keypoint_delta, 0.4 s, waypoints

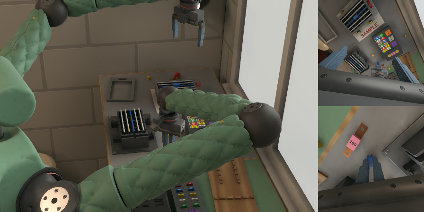R 43 1106 1463, 0 100 0, -91 0 42, 11. L 114 786 1716, 0 100 0, 75 0 -66, 110. Base. Camera 1127, 0 54 84, 100 -1 0

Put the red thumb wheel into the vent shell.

R501458500490500504509500496 L498529535461501534540501465 B500500500
